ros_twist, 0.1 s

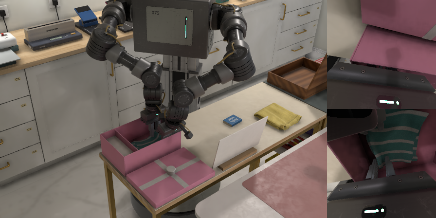R 436 15 41, 1 2 -100, 79 -61 0, 20. L 488 80 48, -23 -29 -93, 79 -62 0, 20. Base. Camera 1776 441 1053, -81 -23 -54, -27 96 -1

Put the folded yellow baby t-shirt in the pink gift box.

right_twist: {linear: {x: -0.004, y: 0.003, z: 0.019}, angular: {x: 0.00, y: 0.00, z: 0.00}}
right_gripper: {position: 0.020}
left_twist: {linear: {x: -0.004, y: 0.003, z: 0.019}, angular: {x: 0.00, y: 0.00, z: 0.00}}
left_gripper: {position: 0.020}
cmd_vel: {linear: {x: 0.000, y: 0.000}, angular: {z: 0.00}}
